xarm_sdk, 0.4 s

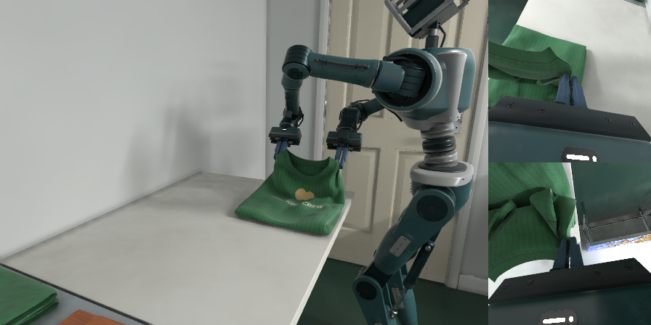R 210 273 956, -15 72 -68, -98 -20 0, 5. L 425 307 959, -15 73 -67, 98 21 0, 5. Base. Camera -183 1278 1226, 60 -76 -24, -79 -62 -1
right.set_servo_cartesian([210.1, 273.3, 955.9, 179.7, 47.5, -78.6])
right.set_gripper_position(36)
left.set_servo_cartesian([424.6, 306.8, 959.4, 179.9, -48.3, 102.1])
left.set_gripper_position(37)
base.move(0.0, 0.0, 0.0)

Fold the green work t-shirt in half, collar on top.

right.set_servo_cartesian([216.8, 251.0, 936.9, 180.0, 52.7, -78.2])
right.set_gripper_position(0)
left.set_servo_cartesian([432.4, 287.5, 939.8, 179.5, -53.5, 102.5])
left.set_gripper_position(53)
base.move(0.0, 0.1, 0.0)
